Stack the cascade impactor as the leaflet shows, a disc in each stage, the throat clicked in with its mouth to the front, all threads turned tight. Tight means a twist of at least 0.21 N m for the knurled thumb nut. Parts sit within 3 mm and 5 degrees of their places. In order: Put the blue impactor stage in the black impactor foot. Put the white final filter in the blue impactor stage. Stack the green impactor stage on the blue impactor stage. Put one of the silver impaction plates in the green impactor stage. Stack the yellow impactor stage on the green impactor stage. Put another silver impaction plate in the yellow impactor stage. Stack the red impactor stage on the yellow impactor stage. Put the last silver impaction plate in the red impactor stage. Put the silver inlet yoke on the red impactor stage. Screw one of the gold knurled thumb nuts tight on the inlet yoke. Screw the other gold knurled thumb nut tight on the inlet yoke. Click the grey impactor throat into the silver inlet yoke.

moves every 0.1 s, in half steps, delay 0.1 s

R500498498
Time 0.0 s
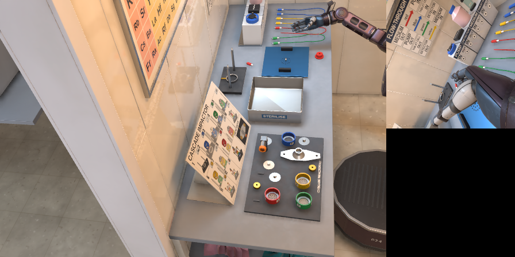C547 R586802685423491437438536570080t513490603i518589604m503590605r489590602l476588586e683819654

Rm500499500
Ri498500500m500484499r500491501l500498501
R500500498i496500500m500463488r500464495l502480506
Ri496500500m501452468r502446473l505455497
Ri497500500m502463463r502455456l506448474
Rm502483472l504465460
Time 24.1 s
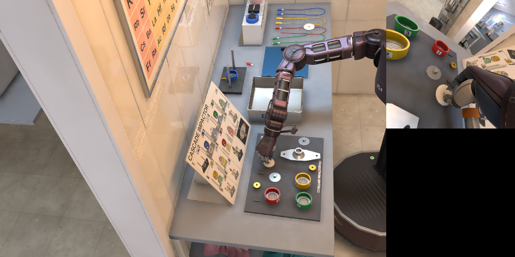C547 R529838513500600500439500421000t512529604i513548605m505537557r492534552l483533547e565773592

R549438513500538502500t502508498i501492498r500500498l500501498
R551446535500540502500t502509497i502490497m500500498r500501498
R544456559500540500500t502511496i502489496m500501498
R532466582502540498500t502513496i502488495r500501498l500501499
R517474599502540498500t502514495i502487494e516482572
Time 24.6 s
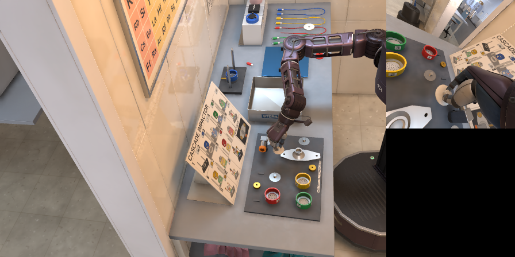C547 R539824520499600499417499445001t513529604i514548605m505537554r492534549l482534544e565767600

R504482607502540500500i502487495r500501499l500501499e521482578
R495486615502540500500r500501499
R487488616502538500500
R481492617502536498500
R478492618502536498500
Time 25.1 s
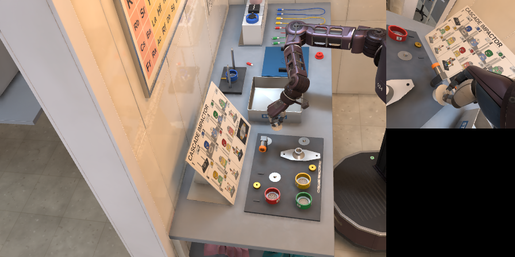C547 R539819547499600499403499477001t513530604i514548605m505538553r492535547l482535543e571764620

R475494617502536500500t502511496i502489496r500501500
R471494615502534500500t501507498i500493498
R469496616502534500500t501505498i500495498
R467496614500534500500t501506498i500494498m500500501
R466498612500534500500t501508498i501492497
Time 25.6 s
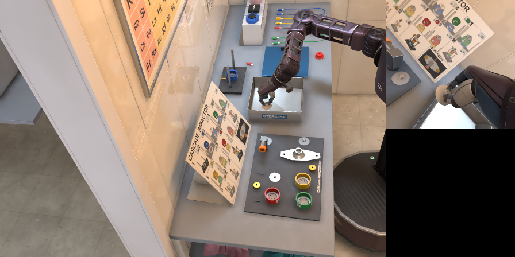C547 R532817577500600500400500507001t513529604i513549605m505538553r492536547l482535543e583764638

R464498613502534500500t501506498i501494498
R462500613502534500500
R460500611500534502500t501507498i501493498
R458500612500534502500t502509497i502491497m500500499
R458502610502534502500t502510497i502490496
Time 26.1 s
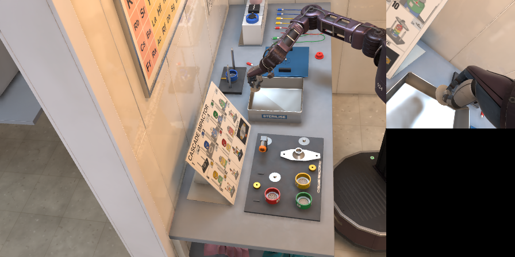C547 R522817606500600499407501537002t513529604i513549605m505538554r492536547l482535543e591765646

R457504608502536500500t502512497i502488496
R457506606502538500500t502513496i502487495
R455508604500538502500t502514495
R455510596502538502500
R457514583502540502500
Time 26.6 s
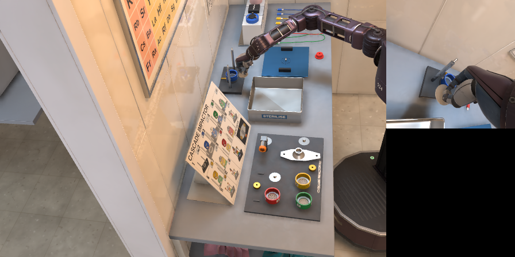C547 R511819634501600499423501564001t513530604i514549605m505538553r492536547l482535543e591766646

R461516562502538502500i501486494
R467520541502536502500e454486452
R473520521502530502500e452474448
R479512508502522502500
R489510498500512502500
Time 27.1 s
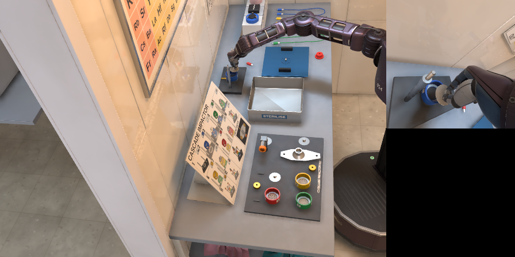C547 R502823649500600500445501584001t513530604i513548605m505538553r492536547l482535543e581765636

R497506496500506502500t502511496i502489496
Rt501506498i501493498
Rt501505499i501495499
Rm500500501r500500501l500500501
R502500498i501494498
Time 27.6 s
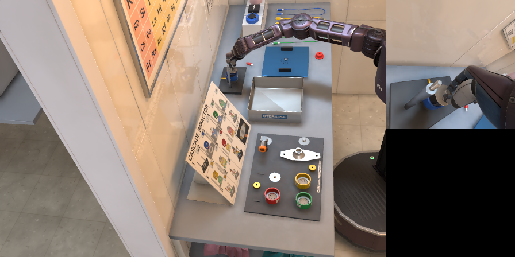C547 R499825649499600500452500588002t513529604i513549605m505538553r492536547l482535543e578766632

R497510496500500498500r500499501
R491520496
R493524495
R497524496
R502524498
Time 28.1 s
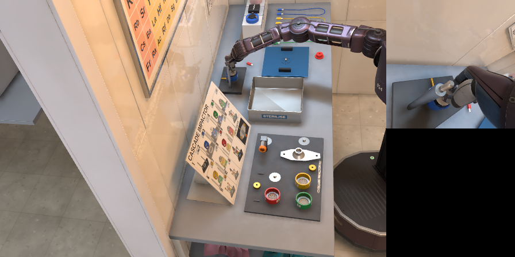C547 R498829649501600500452501588002t514529604i513549605m505538554r492535548l482535544e576768629

R502524498
R502520500
R502516500
hold
R504502497
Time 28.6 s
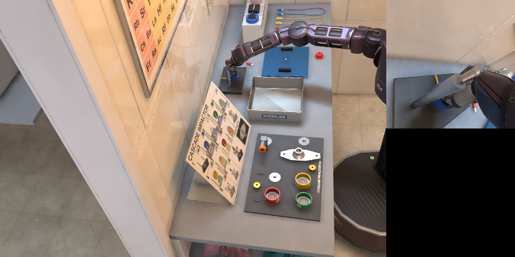C547 R498835649500600500452501588002t514529604i513549605m505538554r492535548l482535544e575771627

Rt501508498i501493498
Rt501506498i501495498
R502500500t500507498i501493498
Rt500509497i501491497r499501499
Rt501510496i502490496m500500499l500500499
Rt501505498i501495498
R502500500500502498500t501500500i500501500m500500501r501499501l500500501
R502496498t500498500i499503500m500500501r501499501l500500501
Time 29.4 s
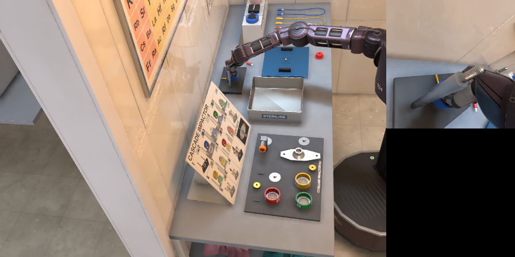C547 R498835649500600500452500588002t514529604i514549605m505538553r491536548l481535543e575772627

R502490498500502500500t500497500i500504500
R504478499i500502500
R504466499
R504460497t499499500i499501500m500499503r500499502l500500501
R502460498r500499504l501498503
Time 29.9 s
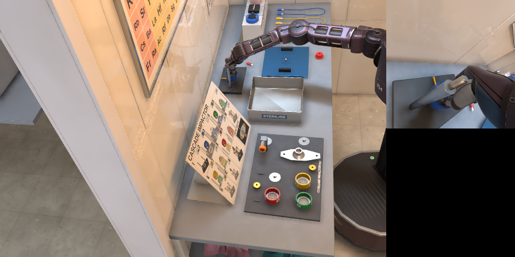C547 R498830649501600499453501588007t514526604i513552605m505538554r492535549l481535544e576770628

R502470500i499501500m500498504r500499503
Rm500498504l500500503
Rm500499503r500500502l500500502
hold
Rm500501501r499500503l501499502
R504496497500498500500t500493500i500507500m500501501
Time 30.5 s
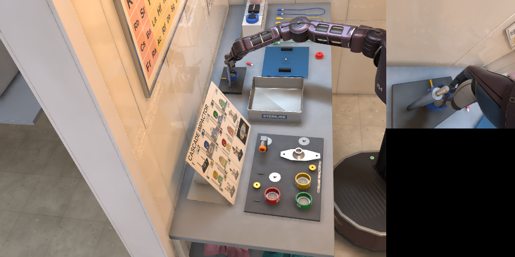C547 R498826649501600499453501588006t513525604i513553605m506535560r492534553l482533549e576767629

R505488495498494502500t500481500i500519500m500501501
R510480488497488507500t500474500i500526500m500501502r500500501
R525476469496478511500t500479500
R541476446492472512500
R555480423490470512500
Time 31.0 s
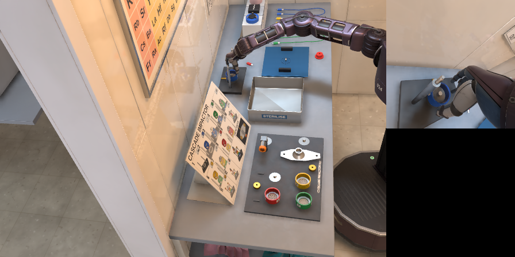C547 R500823646497600498446500584042t513503605i513577605m506537562r491534555l482533550e581765635

R561484405490472512500
R562488397490474510500
R560492395489476508500
R557494394489476506500
R555496394489476506500
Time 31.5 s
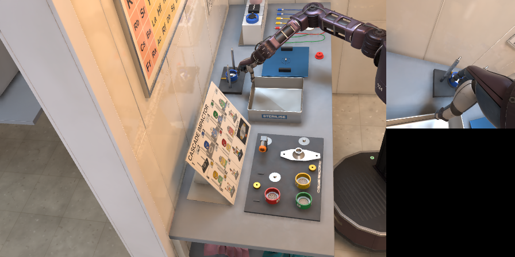C547 R515819620488598487426500567048t513498604i513580605m506537562r492534556l482533550e593764648

R553498390491476506500
R549500391491476506500
R546500388491476504500
R544498388491478504500
R540500389491478504500
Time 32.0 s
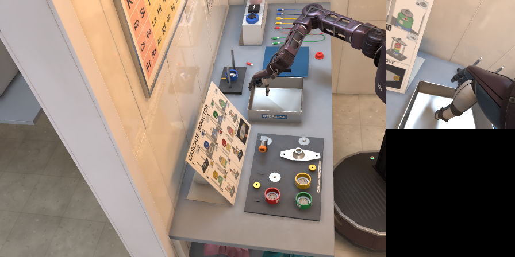C547 R526819595486597478415500552048t513498604i513580605m506537562r492534556l482533550e592765647

R538502389489478504500
R536502387489476504500
R533502386491476504500
R531502386490478502500
R529504385490478502500
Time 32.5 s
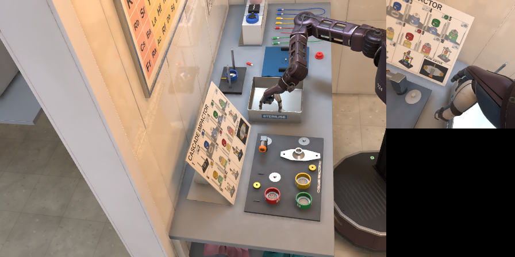C547 R537819564488594467406500533048t513498604i513580605m506537562r492534556l482533550e583767637

R529504385490478502500e447464424
R525504385491478504500e450460420
R523502386491478504500e457480421
R523506384488478502500
R521506384488478500500
